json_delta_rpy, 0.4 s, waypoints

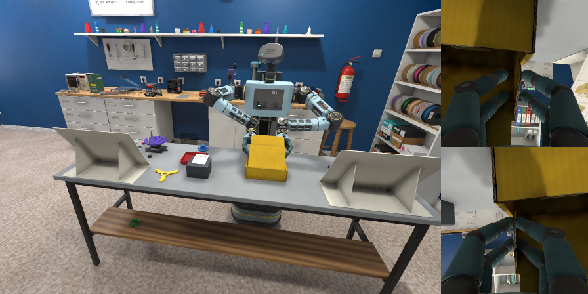R 494 -97 109, 88 -2 -48, 6 100 8, 0, tips 19 -7 130, 19 7 130, -19 8 131, -19 -5 131. L 485 92 114, 87 2 -49, -6 100 -7, 18, tips 18 17 131, 19 -17 131, -19 -17 131, -19 17 131. Base. Camera 1589 -95 637, -90 -14 -42, -16 99 2

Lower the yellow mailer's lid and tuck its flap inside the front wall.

{"right": {"position": {"x": 0.0, "y": 0.1, "z": -0.2}, "rotation": {"roll": 0.0, "pitch": -0.1, "yaw": -0.1}, "thumb": {"thumb_x": 0.1, "thumb_y": 11.2, "thumb_z": -5.6}, "index": {"index_x": 0.0, "index_y": -15.6, "index_z": -8.2}, "middle": {"middle_x": 0.0, "middle_y": -19.0, "middle_z": -10.8}, "ring": {"ring_x": 0.0, "ring_y": 18.5, "ring_z": -10.4}}, "left": {"position": {"x": -24.4, "y": 31.5, "z": 16.9}, "rotation": {"roll": 14.2, "pitch": 11.9, "yaw": -18.6}, "thumb": {"thumb_x": 0.0, "thumb_y": 0.1, "thumb_z": -0.1}, "index": {"index_x": 0.0, "index_y": -0.1, "index_z": -0.1}, "middle": {"middle_x": 0.0, "middle_y": -0.1, "middle_z": -0.1}, "ring": {"ring_x": 0.0, "ring_y": -0.1, "ring_z": 0.0}}, "base": {"forward": 0.0, "left": 0.1, "turn_left": 0.0}}
